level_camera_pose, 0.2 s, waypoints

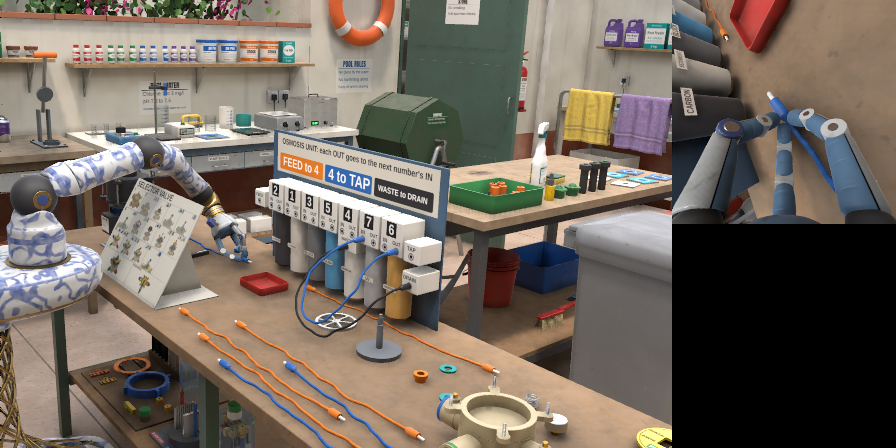R -271 706 2190, 58 68 -45, -53 73 43, 8, tips 0 -14 147, 14 5 147, -6 4 148. Base. Camera 741, 1 26 97, 100 -4 0
R432677797558568455447573543008t500500500i500500500m500500500 B500500500

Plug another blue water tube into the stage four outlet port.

R432667798558568455447573543000t500505498i490497496m508495494
